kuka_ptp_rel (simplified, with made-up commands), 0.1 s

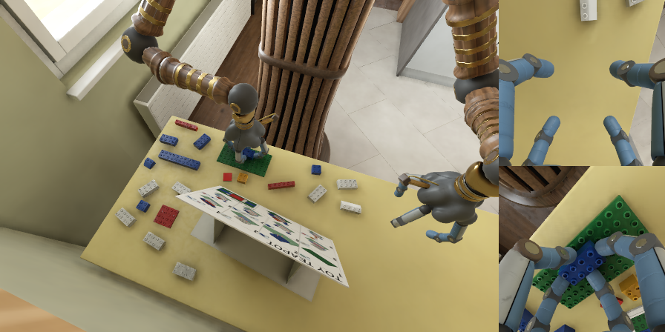R joints 60 44 -124 127 36 -97 78, 368 -79 727, -1 1 -100, 100 0 -1, 27, tips 0 -24 176, 39 -1 178, 0 23 176, -39 0 178. L joints 101 40 -93 125 44 -114 60, 450 461 844, -1 0 -100, -70 -71 0, 106, tips 0 63 179, 63 0 179, 0 -63 179, -63 0 179. Torso joints 353. Base. Camera 785 94 1493, -43 -16 -89, -35 94 0

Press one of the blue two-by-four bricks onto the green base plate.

R: PTP_REL {A1 0.00, A2 0.01, A3 0.07, A4 0.13, A5 0.05, A6 -0.13, A7 0.04}
R: GRIP(29.2)
R: SET_thumb({thumb_x 0.0, thumb_y -2.1, thumb_z 0.2})
R: SET_middle({middle_x -0.1, middle_y 1.8, middle_z 0.3})
R: SET_ring({ring_x -1.2, ring_y 0.1, ring_z -0.2})
L: GRIP(105.9)
